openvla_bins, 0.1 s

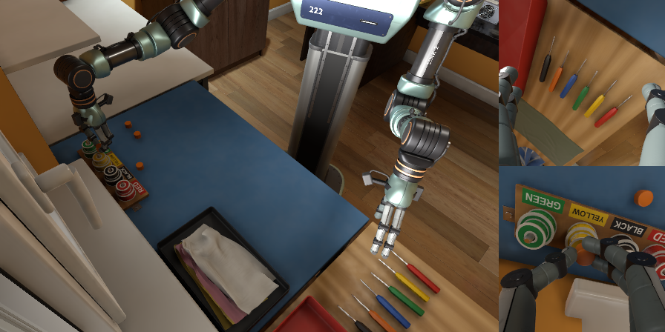R -440 -66 982, -7 68 73, 89 38 -26, 8, tips 0 -13 145, 12 8 146, -12 17 146. L 301 148 771, -20 87 46, 31 -39 87, 126, tips 0 75 145, 12 -74 147, -12 -74 147. Base. Camera 837, 5 -63 -77

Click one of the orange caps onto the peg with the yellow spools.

126 130 127 128 128 128 0 128 128 128 128 128 128 128 128 128 128 128 128 128 128 128 255 128 128 128 128 128 128 128 128 128 128 128 128
